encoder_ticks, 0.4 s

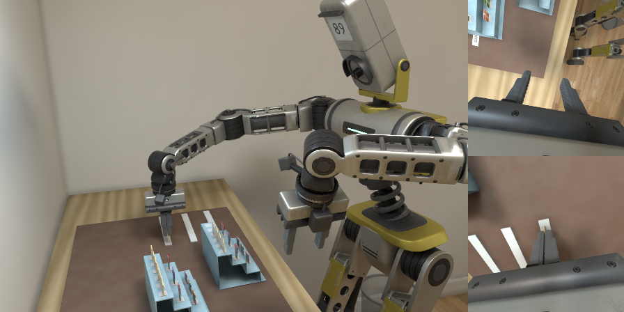R joints 83 34 -95 60 -91 79 -53, 567 -262 47, 0 0 -100, 98 -18 0, 0. L joints 112 57 -106 94 -60 85 -65, 444 243 221, -9 -33 -94, -98 18 3, 52. Torso joints 432. Base. Camera 856 816 605, -41 -86 -29, -90 43 -2
2989,2434,965,2736,1017,2945,1446,0,3317,2699,842,3118,1371,3010,1304,52,432,0,0,2048

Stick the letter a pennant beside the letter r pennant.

3016,2444,971,2759,1023,2974,1457,0,3317,2701,842,3120,1371,3010,1304,52,432,0,0,2048
